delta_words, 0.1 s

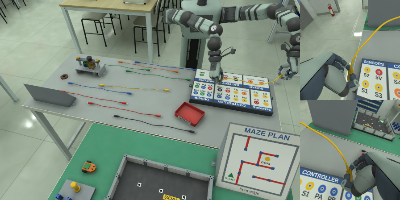R 343 743 817, 50 86 -5, -52 26 -81, 2, tips 14 28 90, 15 48 91, 5 37 53, -9 36 47. L 656 740 827, -51 86 0, -43 -25 87, 2, tips 15 -28 90, 15 -48 91, 5 -38 53, -9 -36 47. Base. Camera 925, -4 73 69, 100 5 0

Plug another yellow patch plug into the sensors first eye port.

R left 2 tipaway 0 close 2t501507498i501494497m500500500r500500500 L left 2 up 1 tipaway 0 close 2t500494497i501507496m500500500r500500500 B496525511
